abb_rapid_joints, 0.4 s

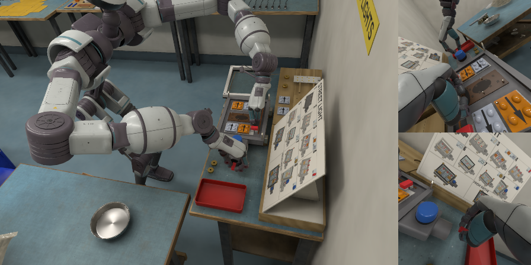R joints 135 57 -121 113 -126 51 -111, 751 -265 876, 0 -1 -100, 100 4 0, 8, tips 22 44 153, 33 72 155, 9 72 154. L joints 122 37 -107 92 116 -42 -41, 755 24 856, 1 -2 -100, -14 99 -2, 2, tips 25 -41 132, 27 -73 134, 9 -54 82. Torso joints 395. Base. Camera 995 -906 1769, -35 61 -71, 91 39 -12
T_ROB_R: MoveAbsJ [135.3,57.4,-121.3,112.6,-126.3,50.8,-110.7], vmax, fine, tool0;
T_ROB_R: g_MoveTo 8.0;
T_ROB_R: Set_thumb [21.9,43.8,152.8];
T_ROB_R: Set_index [33.1,71.9,154.8];
T_ROB_R: Set_middle [9.4,72.5,153.8];
T_ROB_L: MoveAbsJ [121.8,37.0,-106.8,92.0,115.6,-41.6,-41.3], vmax, fine, tool0;
T_ROB_L: g_MoveTo 1.8;
T_ROB_L: Set_thumb [24.5,-41.1,132.0];
T_ROB_L: Set_index [27.0,-72.6,134.1];
T_ROB_L: Set_middle [8.6,-53.9,81.8];
Set_torso [395.0];
Set_base [0.0,0.0,0.0];

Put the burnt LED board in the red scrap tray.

T_ROB_R: MoveAbsJ [135.3,57.5,-121.3,112.7,-126.3,50.9,-110.7], vmax, fine, tool0;
T_ROB_R: g_MoveTo 0.0;
T_ROB_R: Set_thumb [26.5,69.8,142.8];
T_ROB_R: Set_index [30.7,56.4,148.9];
T_ROB_R: Set_middle [8.3,61.1,148.5];
T_ROB_L: MoveAbsJ [123.2,37.2,-107.4,92.7,116.2,-41.6,-40.9], vmax, fine, tool0;
T_ROB_L: g_MoveTo 0.0;
T_ROB_L: Set_thumb [26.0,-55.9,125.7];
T_ROB_L: Set_index [29.8,-57.7,126.6];
T_ROB_L: Set_middle [8.6,-54.9,79.4];
Set_base [-0.1,0.1,0.0];
